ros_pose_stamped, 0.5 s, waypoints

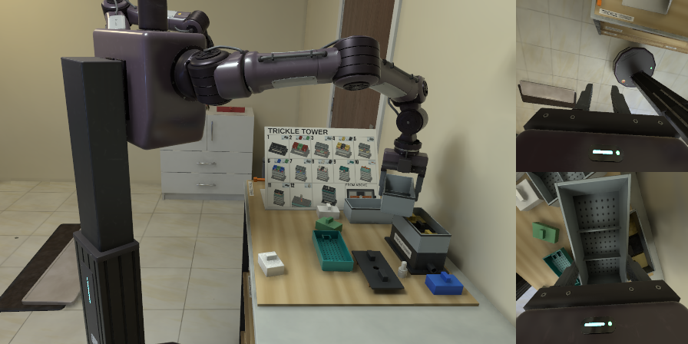R 526 -480 186, 0 1 -100, 46 -89 0, 81. L 383 258 336, 0 0 -100, -55 -83 0, 34. Base. Camera -451 -916 584, 66 67 -34, 73 -69 5
right_pose: {position: {x: 0.5256, y: -0.4799, z: 0.1859}, orientation: {x: -0.971, y: -0.237, z: -0.003, w: 0.003}}
right_gripper: {position: 0.0806}
left_pose: {position: {x: 0.3835, y: 0.2577, z: 0.3355}, orientation: {x: -0.957, y: 0.289, z: -0.002, w: 0.002}}
left_gripper: {position: 0.0342}
base: {forward: 0.0000, left: 0.0000, turn_left: 0.000}

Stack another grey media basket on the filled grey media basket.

right_pose: {position: {x: 0.4893, y: -0.5319, z: 0.1844}, orientation: {x: -0.910, y: -0.415, z: -0.002, w: 0.001}}
right_gripper: {position: 0.0706}
left_pose: {position: {x: 0.3834, y: 0.2572, z: 0.3357}, orientation: {x: -0.957, y: 0.289, z: -0.002, w: 0.002}}
